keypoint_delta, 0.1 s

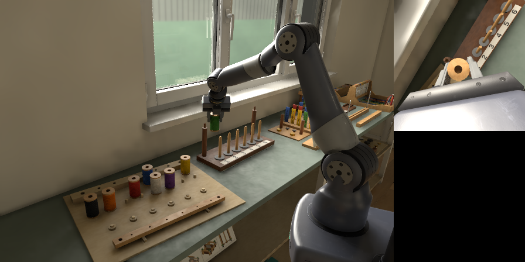R 80 427 1173, -1 86 50, 100 0 1, 41. Base. Camera 649, 0 38 92, 100 -1 0

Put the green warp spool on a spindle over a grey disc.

R523513509515500502496500498
